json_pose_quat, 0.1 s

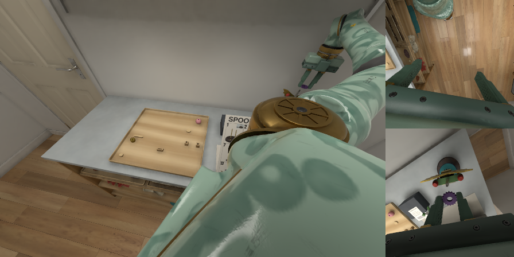R -15 -798 298, 0 1 -100, -99 -14 0, 28. L 349 264 376, 0 0 -100, 0 100 0, 110. Base. Head -55 48. Camera 96 -65 598, 38 -55 -74, -82 -57 0
{"right": {"position": [-0.015, -0.798, 0.298], "rotation": [0.002, -0.756, 0.654, 0.003], "gripper": 0.028}, "left": {"position": [0.349, 0.264, 0.376], "rotation": [0.001, 0.000, -1.000, 0.000], "gripper": 0.110}, "base": [0.000, 0.000, 0.000], "head": [-0.959, 0.839]}

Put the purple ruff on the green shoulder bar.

{"right": {"position": [-0.014, -0.800, 0.295], "gripper": 0.023}}
